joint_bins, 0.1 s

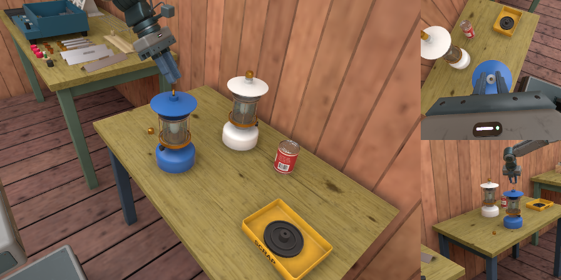R joints -2 28 13 90 -43 64 -82, 636 0 315, 23 -49 -84, -90 -43 1, 21. Torso joints 404. Base. Camera 257 -586 661, 52 58 -63, 77 -64 5

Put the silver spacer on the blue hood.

128 129 128 129 127 127 129 38 128 128 128 128
